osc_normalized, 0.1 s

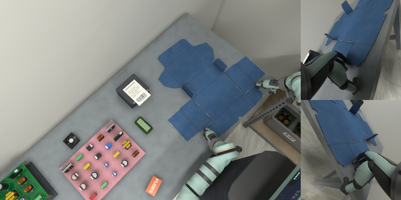R 322 -411 2, -8 -8 -99, 95 31 -10, 30, tips 13 10 91, 13 68 92, 5 37 62. L 346 -18 1, -6 9 -99, -90 42 9, 28, tips 12 -10 91, 13 -66 91, 6 -36 62. Base. Camera 393 304 1096, 25 -23 -94, -69 -73 0

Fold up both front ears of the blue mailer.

[0.000, 0.001, 0.031, 0.000, 0.000, 0.000, 0.25, 0.000, 0.000, 0.000, 0.000, 0.000, 0.000, 0.000, 0.000, 0.000, -0.001, -0.006, 0.031, 0.000, 0.000, 0.000, 0.26, 0.000, 0.000, 0.000, 0.000, 0.000, 0.000, 0.000, 0.000, 0.000, 0.000, 0.000, 0.000]
